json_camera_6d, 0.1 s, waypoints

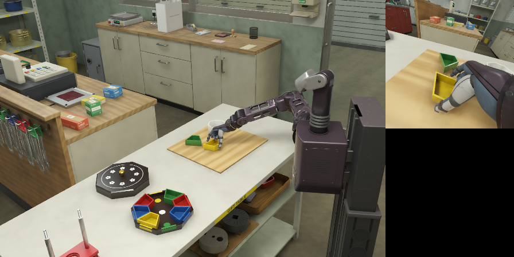R 107 73 1973, -34 93 14, -66 -35 67, 49, tips 12 -3 105, 12 82 105, 5 36 62, -8 34 56, -18 33 50. Base. Camera 1013, -5 -89 -46
{"arm": {"position": [0.107, 0.073, 1.973], "rotation": [-0.671, -0.135, -0.729, -0.657, -0.346, 0.669], "gripper": 0.049, "thumb": [0.012, -0.003, 0.105], "index": [0.012, 0.082, 0.105], "middle": [0.005, 0.036, 0.062], "ring": [-0.008, 0.034, 0.056], "little": [-0.018, 0.033, 0.050]}, "base": [0.000, 0.000, 0.000]}

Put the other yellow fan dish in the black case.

{"arm": {"position": [0.107, 0.072, 1.973], "rotation": [-0.670, -0.132, -0.730, -0.660, -0.344, 0.668], "gripper": 0.039, "thumb": [0.012, 0.008, 0.105], "index": [0.012, 0.070, 0.105], "middle": [0.005, 0.037, 0.062], "ring": [-0.008, 0.034, 0.055], "little": [-0.017, 0.033, 0.050]}, "base": [0.000, -0.001, -0.001]}
